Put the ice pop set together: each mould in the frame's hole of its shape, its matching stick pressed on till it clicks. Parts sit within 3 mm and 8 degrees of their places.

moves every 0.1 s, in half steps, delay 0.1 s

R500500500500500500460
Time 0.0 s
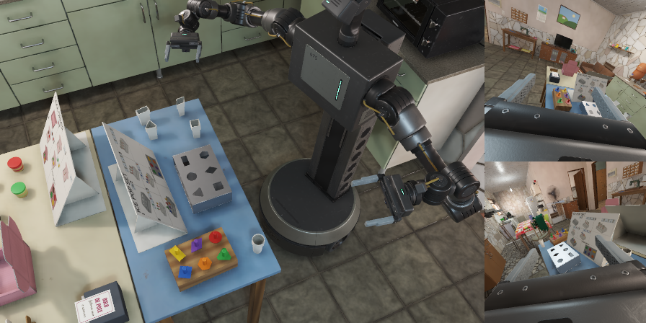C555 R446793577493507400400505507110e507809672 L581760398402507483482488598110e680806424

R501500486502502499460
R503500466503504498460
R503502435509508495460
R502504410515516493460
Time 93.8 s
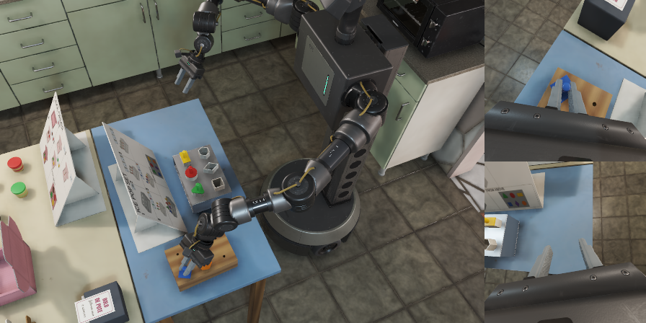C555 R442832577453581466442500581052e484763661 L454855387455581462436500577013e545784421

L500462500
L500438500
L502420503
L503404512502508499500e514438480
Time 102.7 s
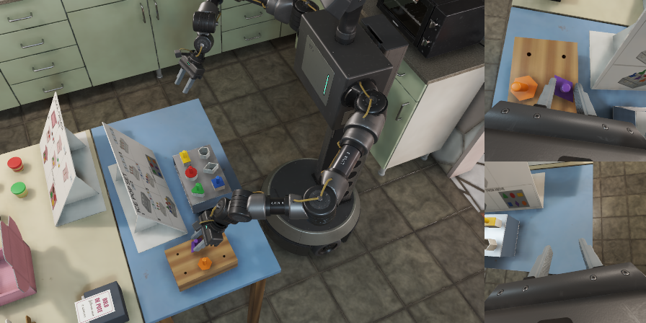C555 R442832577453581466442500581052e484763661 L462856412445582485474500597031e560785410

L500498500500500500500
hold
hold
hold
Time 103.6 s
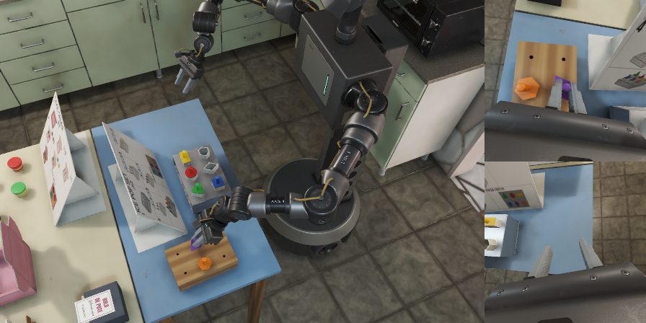C555 R442832577453581466442500581052e484763661 L462846412445582485474500597013e561780409

L501386518500512500500e502434492
L506392541500518500500
L510404567501524497500
L512426593501526497500
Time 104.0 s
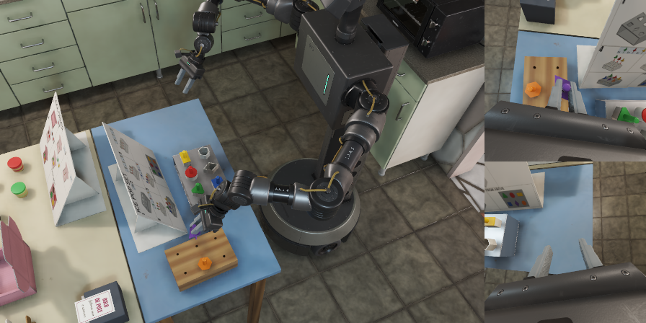C555 R442832577453581466442500581052e484763661 L463825419443582491485500599013e561769408

L511448612502526499500
L514470624500528500500
L516486628500528500500
L517496630500528500500
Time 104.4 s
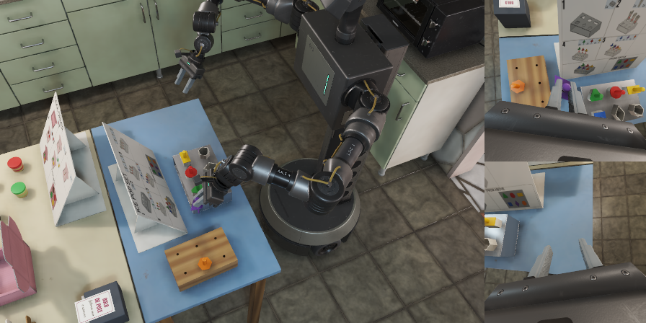C555 R442832577453581466442500581052e484763661 L466817442443582501503501600013e557765410

L517500630502526499500
L517502630502528499500
L517504630502528499500
L518510627500528500500e453498538
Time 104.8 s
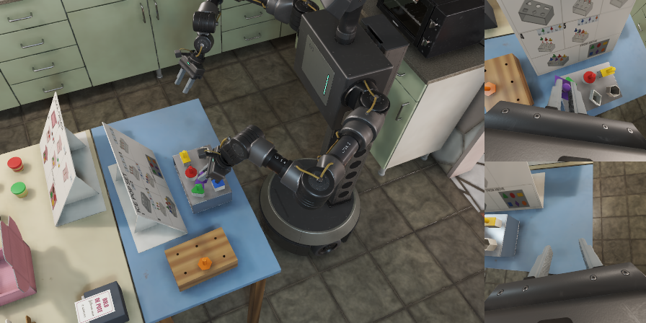C555 R442832577453581466442500581052e484763660 L469817464444582511519500598013e550766416

L517520625500526500500
L517534614500524500500
L514548590502520499500
L508550556500514500500
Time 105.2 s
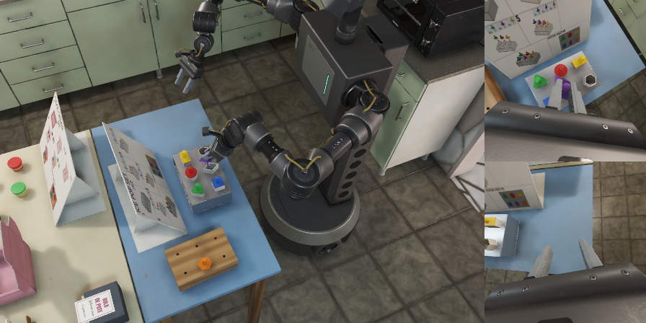C555 R442832577453581466442500581052e484763660 L472822487446582519535501594013e541768423

L505542527500508500500
L503526510
hold
hold
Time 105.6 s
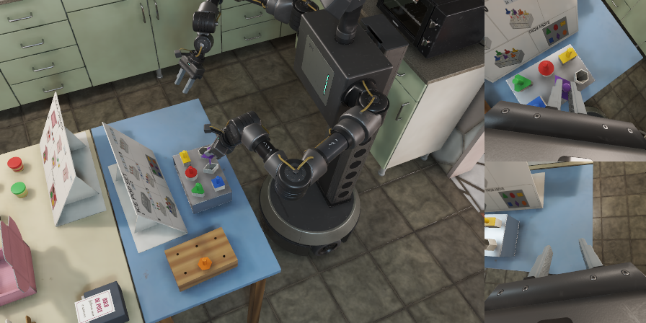C555 R442832577453581466442500581052e484763660 L473830493447582522539500592013e540773425

hold
hold
hold
L500516500
L502536499
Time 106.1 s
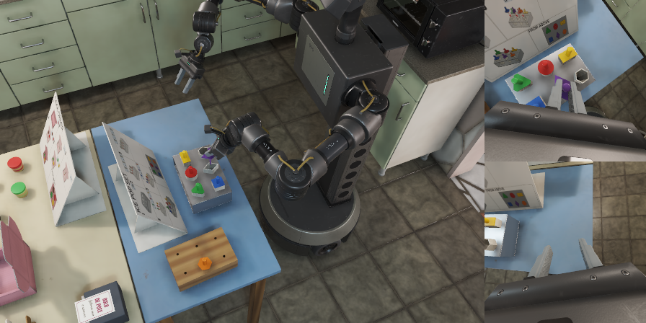C555 R442831577453581466442500581052e484763661 L473830493447582522539500592013e540773425

L502554499
L501558497
L499558498
L502552499
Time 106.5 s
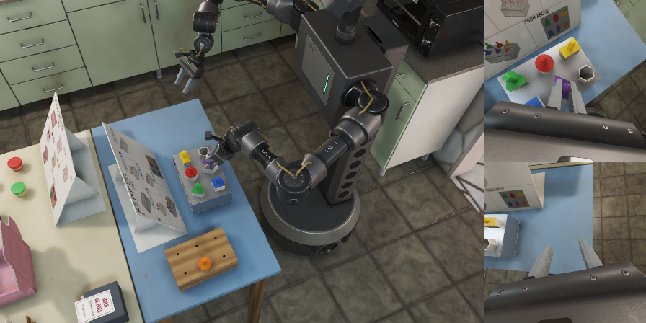C555 R442832577453581466442500581052e484763661 L473841492448582522539500592013e541781425

L503542501
L500530500
L500520500
L500518500500502500500
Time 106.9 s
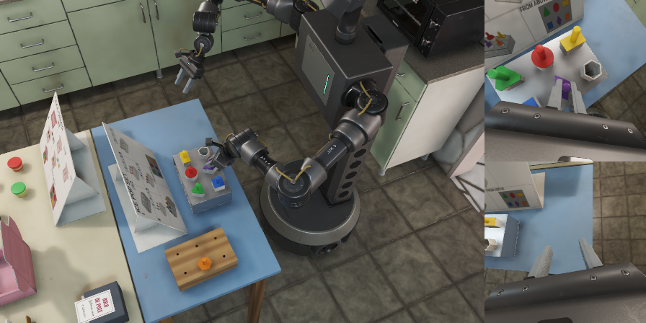C555 R442832577453581466442500581052e484763661 L473848492447582522539500592013e542786425

L503518501
L503522501
L502524499
L500520500
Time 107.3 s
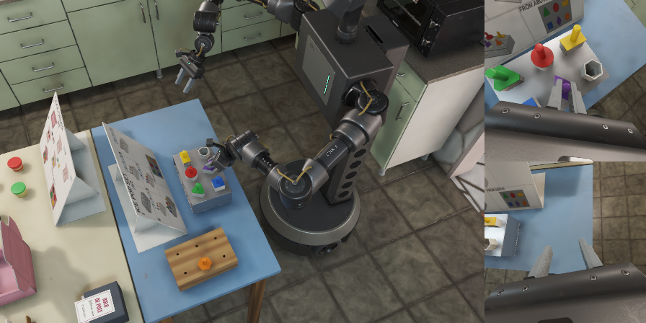C555 R442831577452581466442500581052e484763660 L473848492446581523540500592013e543787424

L500512500
L500502500
L500500500
hold
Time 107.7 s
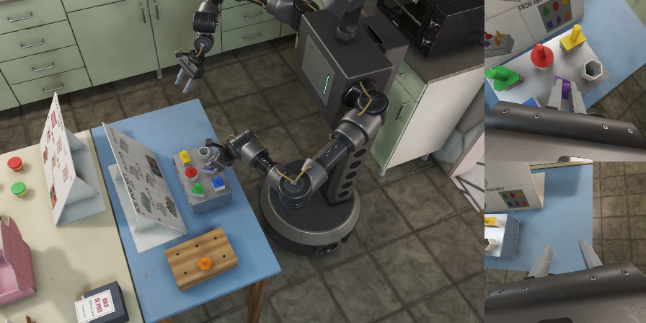C555 R442832577453581466442500581052e484763661 L473848492448582523540500592013e543786425

hold
L500498500500500500522
hold
hold
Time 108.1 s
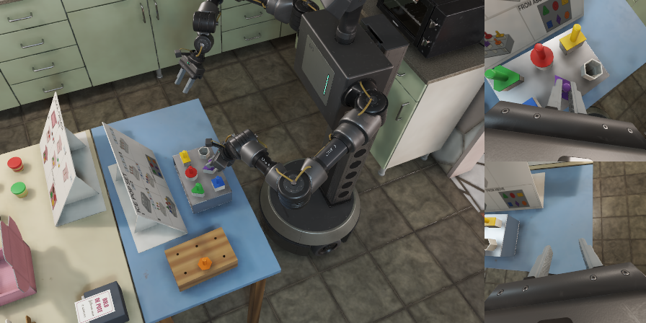C555 R442831577453581466442500581052e484763661 L473848492448582523540500592026e543786425

hold
L504496500
L513482495
L523464488
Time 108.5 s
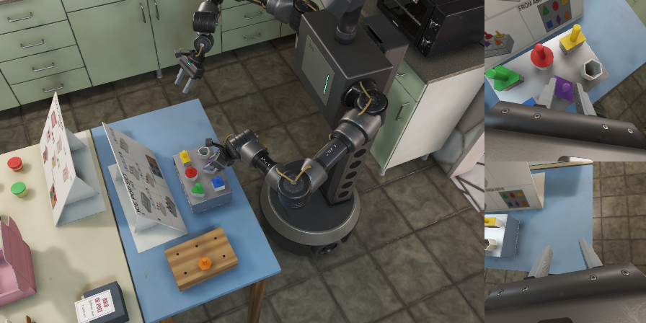C555 R442832577453581466442500581052e484763661 L474846492448582523540500592035e543785424

L536446474500496500500
L542440458500494500500
L539452430500488500500e549456450
L530472403500484500500
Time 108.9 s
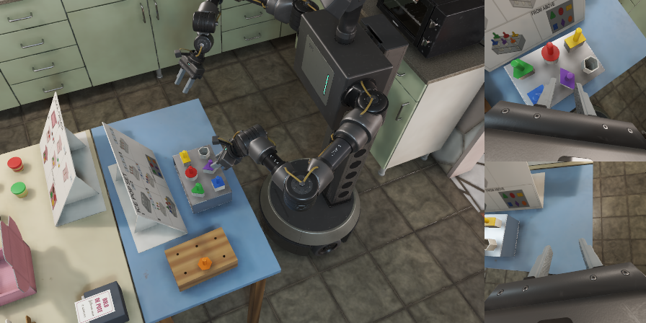C555 R442832577453581466442500581052e484763661 L482836482446582520535500594035e549778417

L519488384500478500500
L510496377500478500500
L503502377500478500500
L499502377500478500500
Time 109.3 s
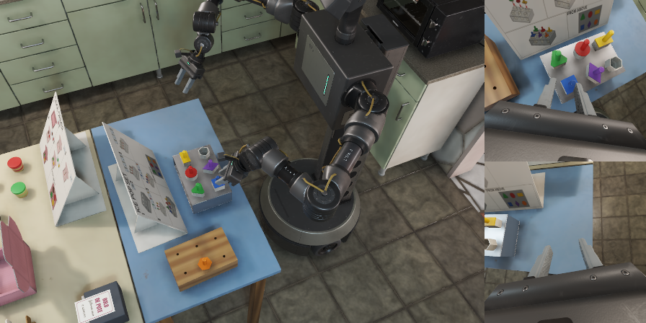C555 R442831577453581466442500581052e484763661 L483835458444582512521500598035e563776407

L499500377500478500500
L496498377501478502500
L494500378501478502500
L494500378498478501500
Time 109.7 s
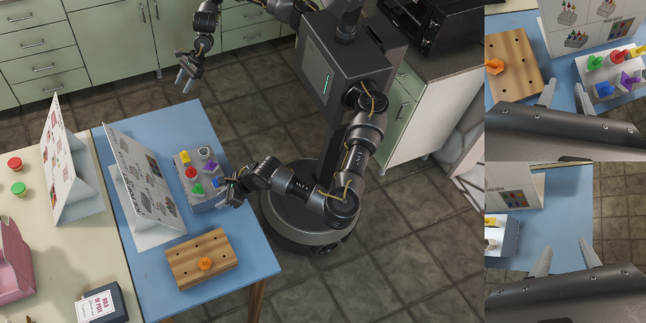C555 R442831577453581466442500581052e484763661 L483835437442581505508499600035e575776402

L494500378498478501500e536488486
L492502379498478501500
L492508379501476502500
L490514382500478500500
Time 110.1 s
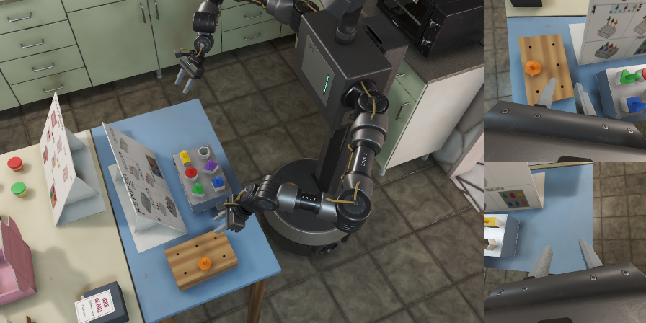C555 R442832577453581466442500581052e484763661 L481836413442581496493500600035e581775400

L490526401500482500500
L488534426498486501500
L490534457
L494526483
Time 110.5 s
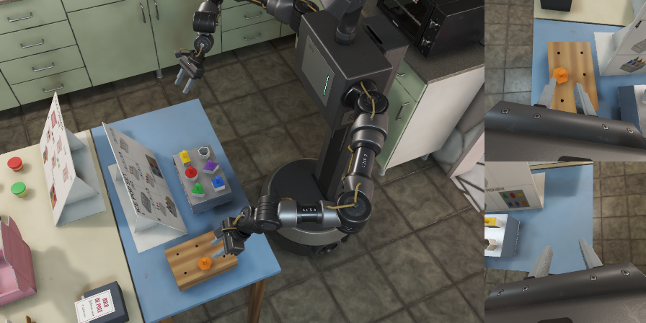C555 R442832577453581466442500581052e484763661 L479842397442581490483500599035e580778400

L498514497
L500506500
hold
hold
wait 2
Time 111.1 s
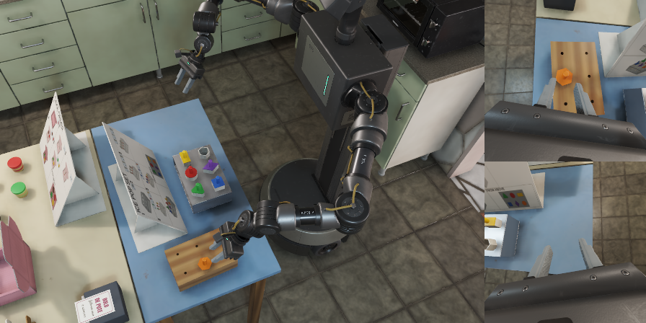C555 R442832577453581466442500581052e484763661 L479843397442581490483500599035e580779400

L487516498500498500500
L475534497
L462550495
L461552493
L469542495
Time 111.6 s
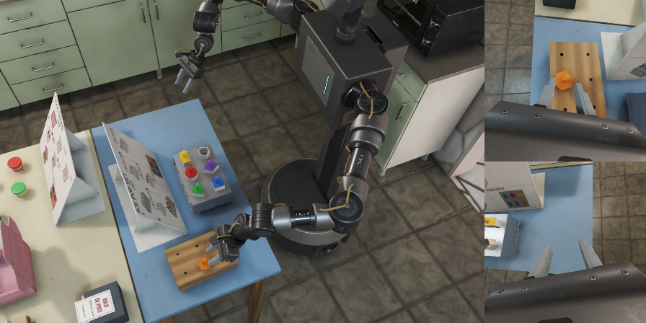C555 R442832577453581466442500581052e484763661 L472851396442581490482500598035e573783403

L482528497
L492514498
hold
hold
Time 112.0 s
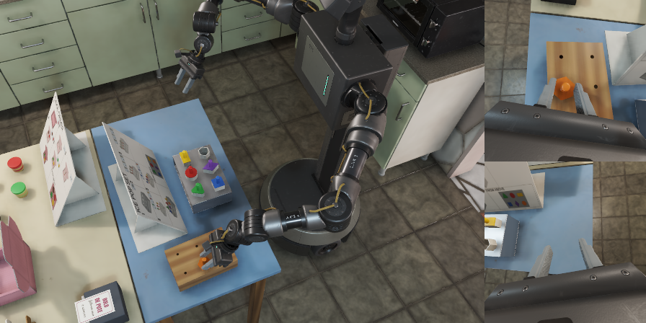C555 R442831577453581466442500581052e484763660 L470855395442581490482500598035e570785405

hold
L500498500500500500471
hold
hold
hold
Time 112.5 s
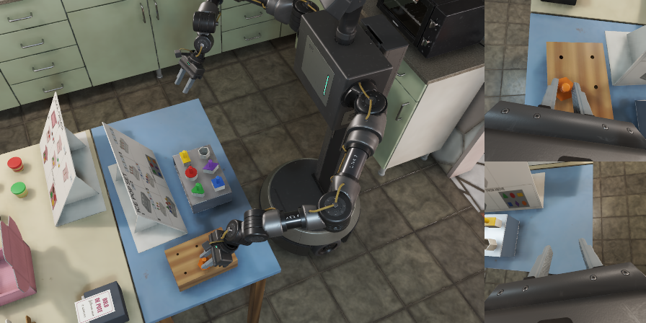C555 R442831577453581466442500581052e484763660 L470855395442581490482500598015e570785405

hold
hold
L500490500
L500470500
L500442500
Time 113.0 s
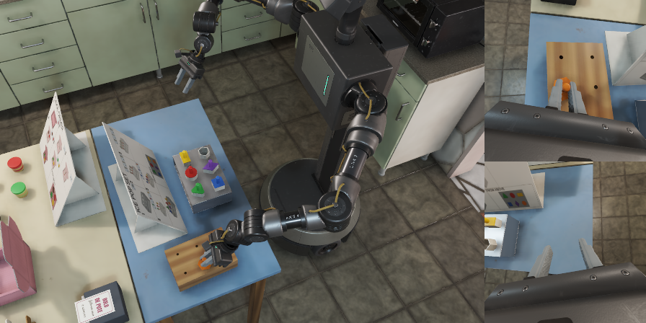C555 R442832577453581466442500581052e484763661 L470854395442581490482500598013e571784404

L501420502
L500400507
L500386516500504500500
L499390538500506500500
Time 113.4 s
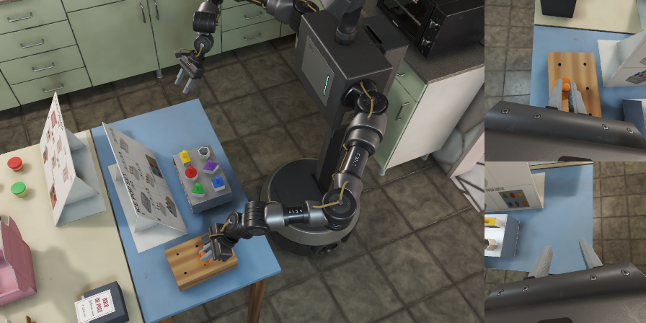C555 R442832577453581466442500581052e484763661 L470835397442581490483500599013e572775403

L499402564502508499500
L496424591502508499500
L494446611500510500500e476468510
L494468622500510500500
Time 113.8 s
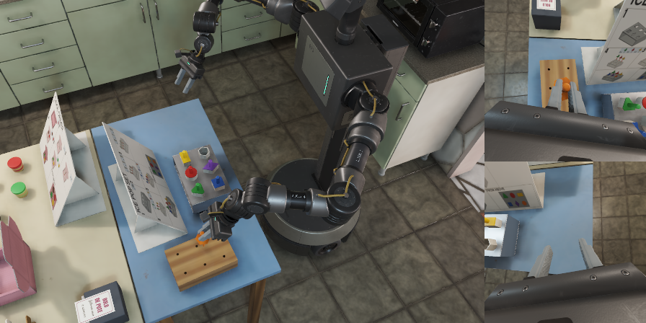C555 R442831577453581466442500581052e484763660 L469819412441581493488500599013e569768404

L495486627500510500500
L497496628502510499500
L495500627502510499500
L495500627502510499500
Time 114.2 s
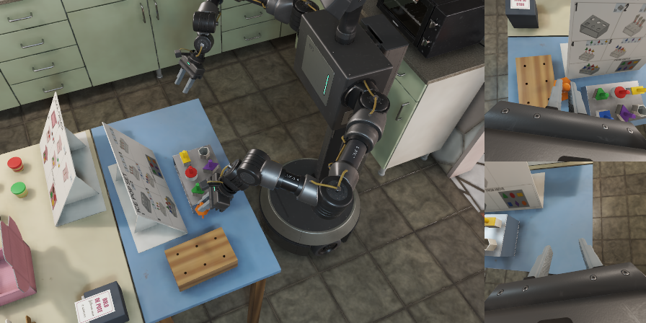C555 R442832577453581466442500581052e484763660 L469817437441581497495500600013e561766408

L495500627500510500500e438480540
L496498626499510498500e436470545
L496498626500510500500e436466553
L497500628500510500500e436462557
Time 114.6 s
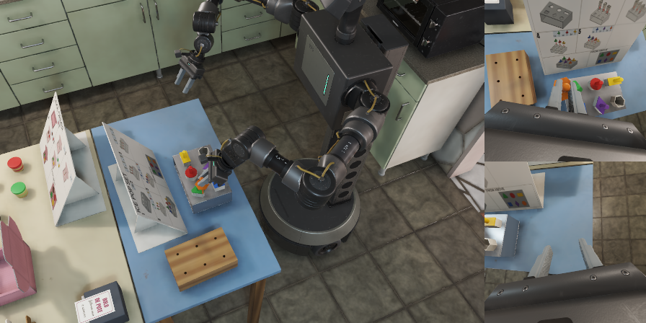C555 R442831577452581466442500581052e484763660 L467817461441581501501500600013e549762416

L496502626500508500500e434466565
L494496625500508500500e436456571
L496506626500510500500e435464581
L495510624500510500500e438476584
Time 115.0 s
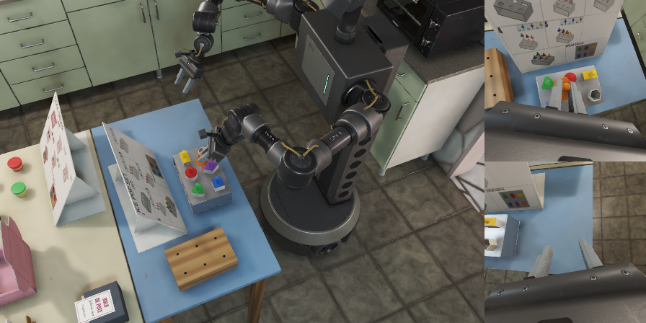C555 R442832577453581466442500581052e484763660 L467817486441581504507500600013e536754430

L495518624502510499500
L498534609502508499500
L498548583500506500500
L500550554
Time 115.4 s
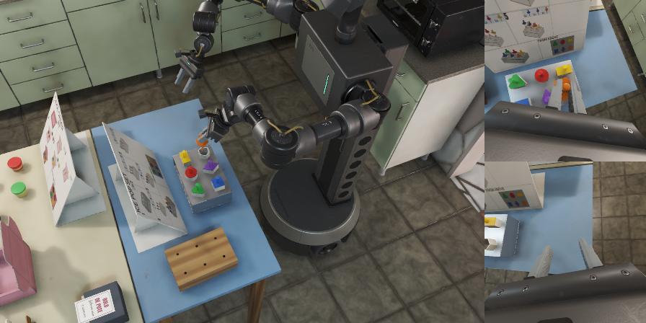C555 R442832577453581466442500581052e484763660 L466823507442581507512500599013e526756446

L499538526
L501522509
L501510502500502500500
hold
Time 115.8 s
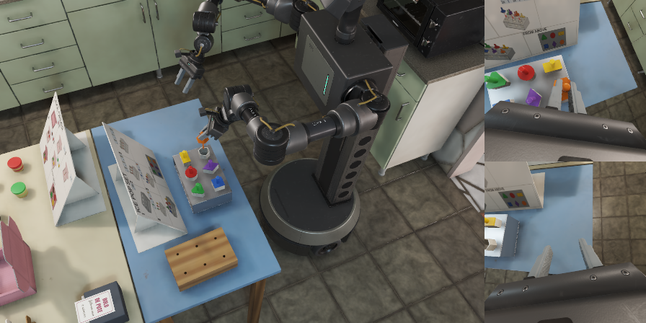C555 R442831577453581466442500581052e484763660 L466829511442581508513500599013e524760449

L500500500
hold
hold
L502518499
L502536499500498500500
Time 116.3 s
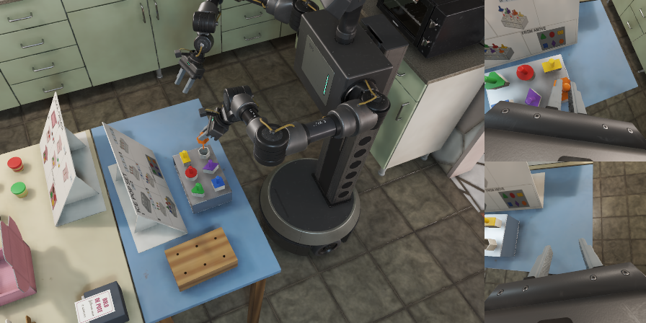C555 R442831577453581466442500581052e484763661 L466830511442581508514500599013e524761448

L501554497
L499558498
L500560500
L502554499
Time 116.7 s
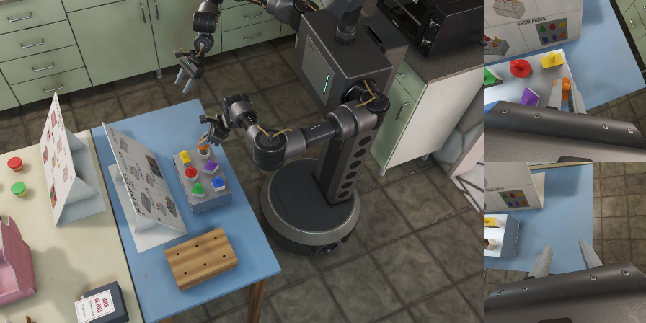C555 R442832577453581466442500581052e484763661 L466841510442581507513500599013e524769448

L502542499
L502530499
L500520500
L500518500
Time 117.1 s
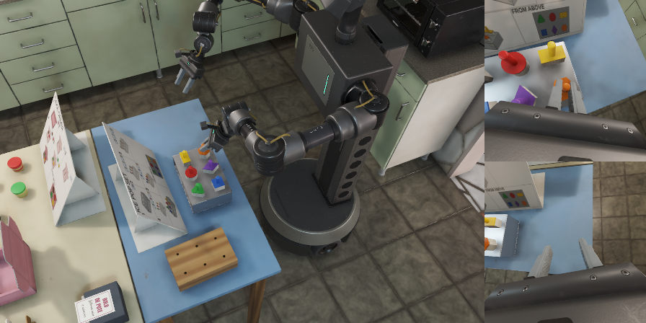C555 R442831577453581466442500581052e484763661 L466847510442581507513500599013e524774448

L500520500
L500526500
L500526500
L500524500
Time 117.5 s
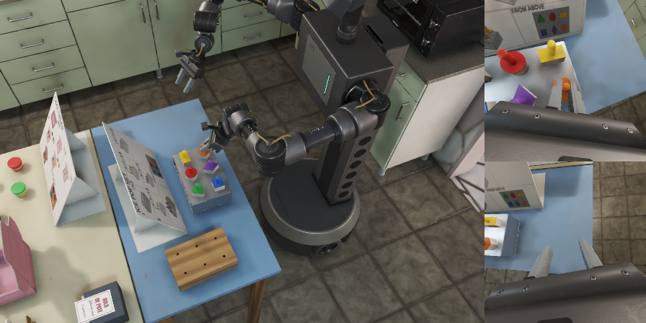C555 R442831577452581466442500581052e484763660 L466848510441580507513500599013e524775448

L500514500
L500504500501500497500
L500502500
hold
hold
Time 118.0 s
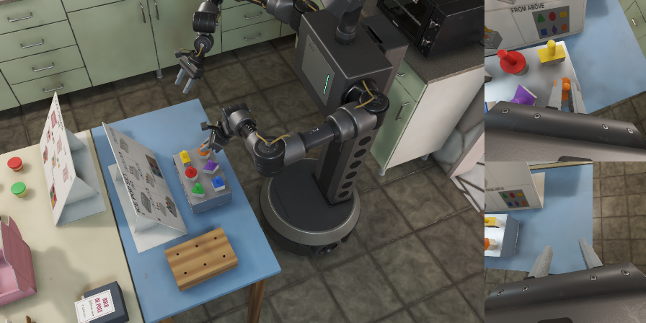C555 R442832577453581466442500581052e484763661 L466848510442581508513500599013e524775448

hold
hold
L500502500500500500540
L500502500500500500540
L500502500500500500540
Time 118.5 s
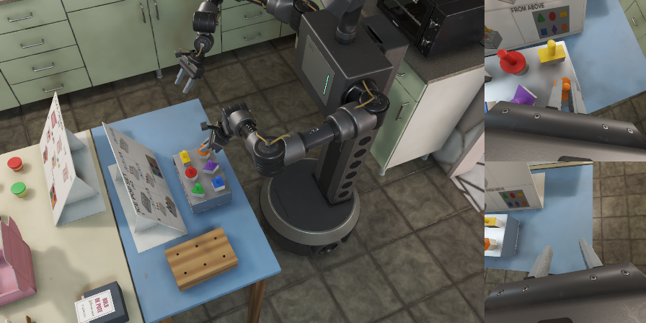C555 R442831577453581466442500581052e484763661 L466848510442581507513500599020e524775448

L500500500500500500540
L500500500500500500540
L500498500500500500536
hold
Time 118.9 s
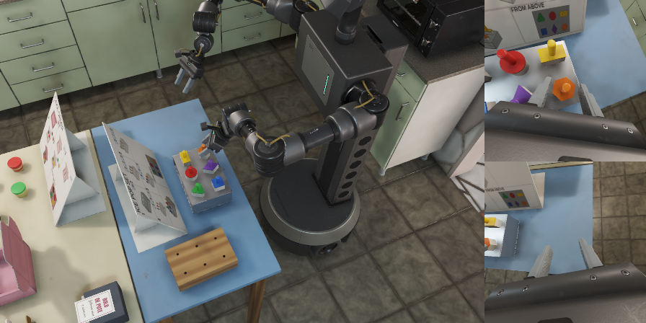C555 R442831577453581466442500581052e484763661 L466848510442581507513500599073e524775448

hold
hold
hold
L504490500
L513470499
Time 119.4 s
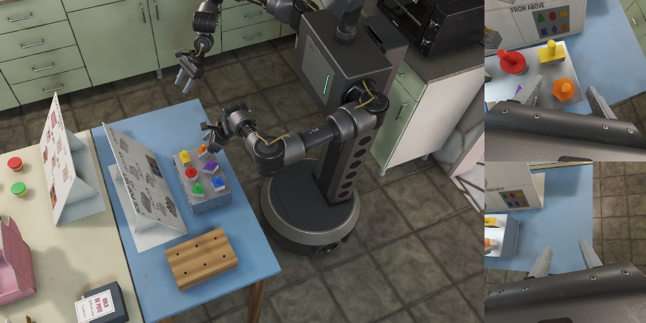C555 R442832577453581466442500581052e484763661 L466847510442581507513500599085e524774448

L522442498e500448496
L533416497
L539398495e507398496
L545392494e513380499
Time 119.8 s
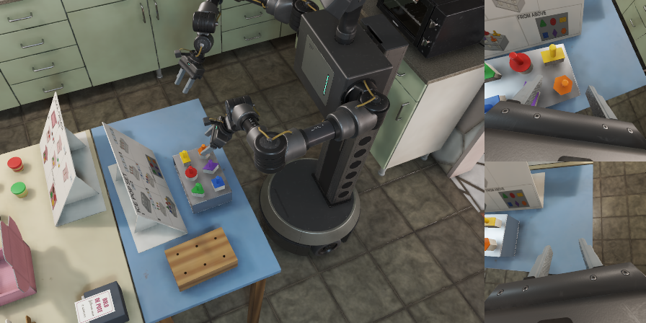C555 R442832577453581466442500581052e484763661 L472833510441581508513500599085e525762447

L550392493e523364503
L556398492e532372502
L554418493e533396501
L550442493e532416502
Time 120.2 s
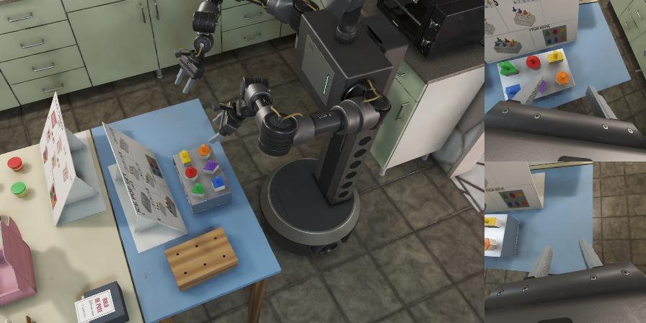C555 R442832577453581466442500581052e484763661 L481814509441580507513500599085e530738447

L536468494e524440504
L519488496
hold
L500500500
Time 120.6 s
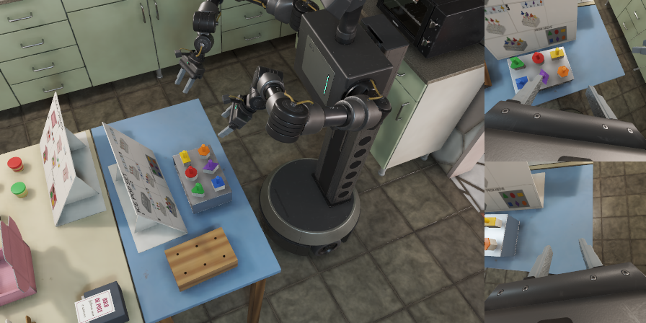C555 R442831577453581466442500581052e484763661 L486810508442581507513500599085e533730447

hold
hold
hold
hold
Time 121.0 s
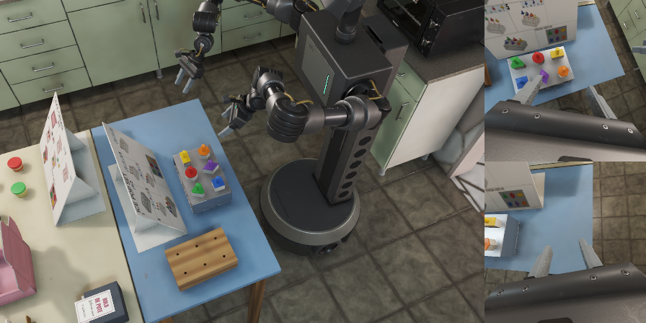C555 R442831577453581466442500581052e484763661 L486809508442581507513500599085e533730447

hold
hold
hold
hold
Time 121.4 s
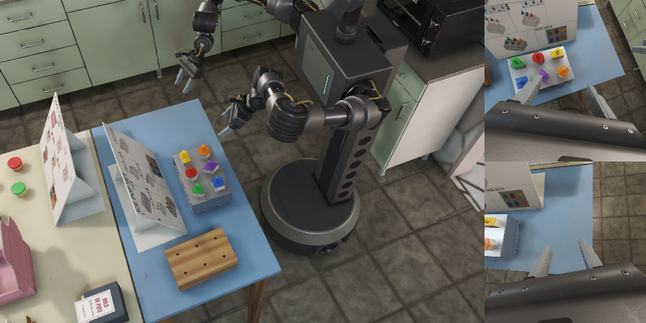C555 R442832577453581466442500581052e484763661 L486810508442581507513500599085e533730447

hold
hold
